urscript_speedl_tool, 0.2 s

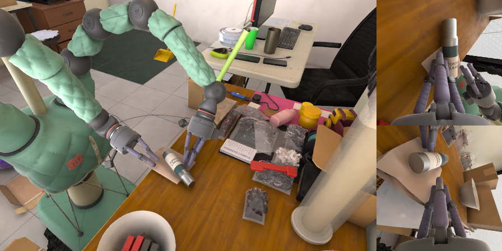R -110 548 456, 81 31 -51, 26 -95 -16, 14. L 2 560 468, -36 70 -62, -29 -72 -64, 12. Camera 582, 0 65 76, 100 0 0

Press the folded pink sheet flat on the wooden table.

speedl(in_tool([0.000, -0.015, 0.012, 0.00, 0.02, -0.01]), a=5) # right
rq_move(219) # right
speedl(in_tool([0.004, 0.001, -0.001, 0.00, 0.00, 0.00]), a=5) # left
rq_move(224) # left
